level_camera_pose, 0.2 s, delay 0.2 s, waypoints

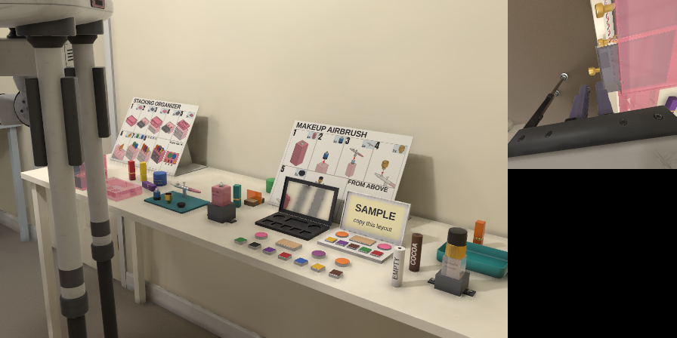R -657 444 1704, 0 100 -1, 62 1 78, 15. Base. Camera 1364, 0 27 96, 100 -1 0
R336611676500600499562501578015 B500500500

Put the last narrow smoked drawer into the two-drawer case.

R338615680500600500563500578015
